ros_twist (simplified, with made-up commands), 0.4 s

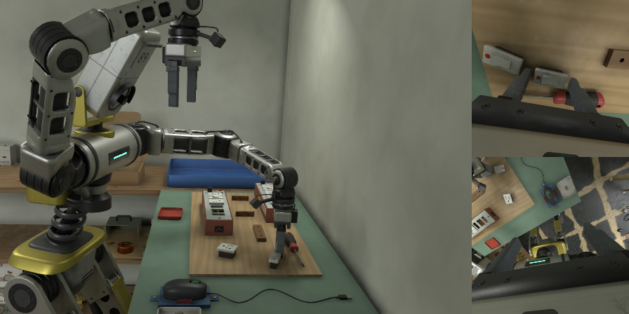R 323 -110 1291, 0 0 -100, 0 -100 0, 110. L 534 194 843, -1 0 -100, -16 99 0, 67. Base. Camera 660 -1086 1390, -20 95 -22, 97 22 5

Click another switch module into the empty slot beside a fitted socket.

right_twist: {linear: {x: 0.000, y: 0.000, z: 0.000}, angular: {x: 0.00, y: 0.00, z: 0.00}}
right_gripper: {position: 0.110}
left_twist: {linear: {x: 0.000, y: 0.000, z: -0.001}, angular: {x: 0.00, y: 0.00, z: 0.00}}
left_gripper: {position: 0.043}
cmd_vel: {linear: {x: 0.000, y: 0.000}, angular: {z: 0.000}}
